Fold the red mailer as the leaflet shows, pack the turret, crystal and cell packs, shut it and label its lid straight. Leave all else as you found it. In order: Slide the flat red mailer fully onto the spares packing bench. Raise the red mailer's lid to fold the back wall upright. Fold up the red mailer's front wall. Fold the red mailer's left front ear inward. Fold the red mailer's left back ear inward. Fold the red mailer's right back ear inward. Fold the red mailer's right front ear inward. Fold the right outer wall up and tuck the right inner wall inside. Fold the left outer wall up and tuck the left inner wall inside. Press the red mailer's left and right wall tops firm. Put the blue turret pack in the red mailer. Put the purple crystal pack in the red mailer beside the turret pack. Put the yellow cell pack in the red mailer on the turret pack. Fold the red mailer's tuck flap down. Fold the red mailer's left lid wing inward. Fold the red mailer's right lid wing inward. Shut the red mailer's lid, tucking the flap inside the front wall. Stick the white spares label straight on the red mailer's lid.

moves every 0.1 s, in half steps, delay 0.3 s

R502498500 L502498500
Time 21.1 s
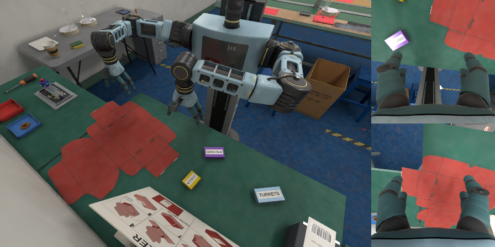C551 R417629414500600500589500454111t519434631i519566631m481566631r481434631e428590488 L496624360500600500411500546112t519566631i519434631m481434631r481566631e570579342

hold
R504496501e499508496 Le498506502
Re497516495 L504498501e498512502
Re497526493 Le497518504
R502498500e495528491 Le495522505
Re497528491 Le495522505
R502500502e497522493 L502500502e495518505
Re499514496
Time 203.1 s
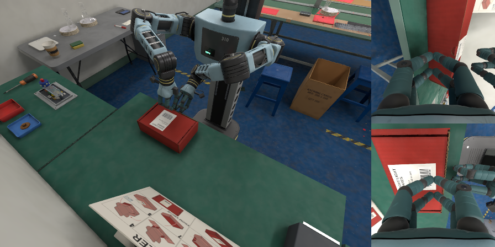C551 R477637388499600498556503583000t519494630i519508630m481508630r481494630e448575459 L488658402451550429472414458000t519506631i519493631m481492631r481505631e543587386

R462466577487500508500t500477501i500521502m500521501r500477501 L566428480534500477500t500528501i500472501m500474501r500529501
R459466579487500508500t500485500 L568426480534498477500r500521500
R457468580489500508500i500507500m500507500r500492500 L568426478534498477500t500508499i500490499m500490499e620452454
R457468580488500510500t500499500r500498500 L568426478536500475500r500504499
R457466580488500510500t500501500 L568426478536500475500t500499499
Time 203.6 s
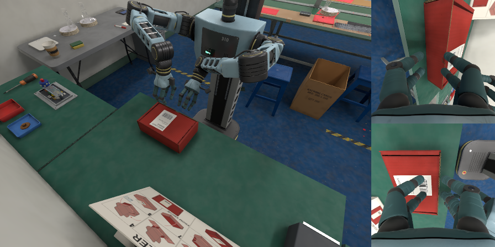C551 R471632399494599489556512582040t519471631i519527632m481528631r481473631e440570473 L498647399459569440461427443050t519534632i519468632m481469632r481531632e560578375

R457466580488500510500 L568424478536500475500t500499500
R460468575489500508500i500499500m500499500 L564428480534500477500
R471478554r500501500 L547448485525500484500t500499500i500501500m500501500r500499500
R483488530495500503500t500501500
R494494513 L512490498507500495500
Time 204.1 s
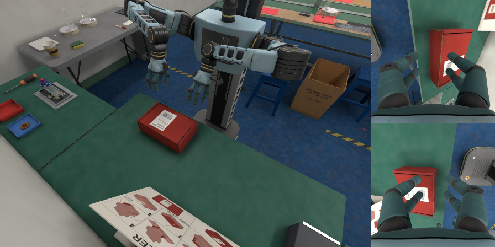C551 R462626415487597480555524580043t519471631i519530631m481530631r481470631e434570494 L512633395472587459451451428054t519535631i519465631m481465631r481535631e584572368

L504496499
hold
hold
hold
hold
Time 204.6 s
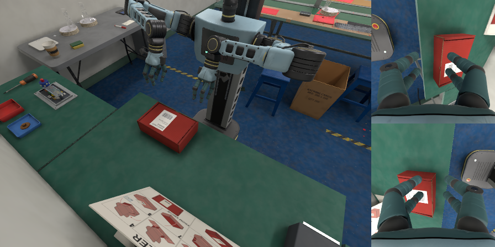C551 R460624419486597478554526580041t519471631i519529631m481529631r481471631e433571499 L515629394476591465449458425053t519534631i519465631m481466631r481534631e589572368

R502500500
hold
hold
hold
hold
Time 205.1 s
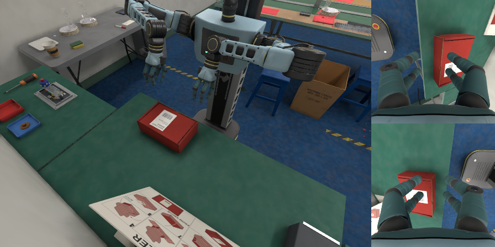C551 R460624419486597478554526580041t519471631i519529631m481529631r481471631e433571499 L515629394476591465449458425053t519534631i519465631m481466631r481534631e589572368

hold
hold
hold
hold
hold
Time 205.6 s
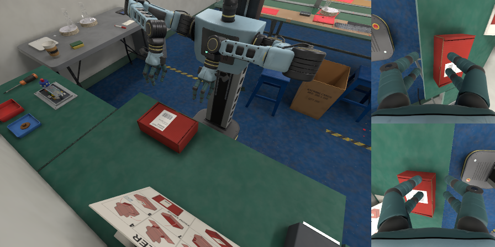C551 R460624419486597478554526580041t519471631i519529631m481529631r481471631e433571499 L515629394476591465449458425053t519534631i519465631m481466631r481534631e589572368

done
